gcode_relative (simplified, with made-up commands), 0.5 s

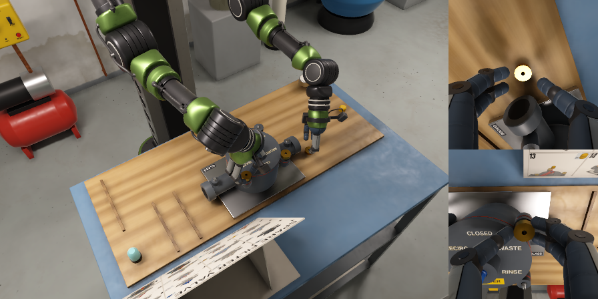R 650 -63 153, 0 0 -100, 9 -100 0, 22, tips 0 -21 146, 12 18 147, -12 18 147. L 614 203 62, 0 0 -100, 83 -55 0, 36, tips 0 27 145, 12 -26 146, -12 -26 147. Base. Camera 1060 -338 903, -54 28 -79, 52 86 -5

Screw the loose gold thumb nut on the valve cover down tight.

T1 G91 G1 X0.7 Y-0.5 Z-0.7 A-0.1 B0.1 C-11.0 S2.6
T1 M100 (thumb) 0.0 28.6 -14.1
T1 M100 (index) 0.0 -21.4 -9.7
T1 M100 (middle) 0.0 -19.7 -8.7
T2 G91 G1 X0.0 Y0.0 Z0.0 A0.0 B0.0 C0.0 S36.3
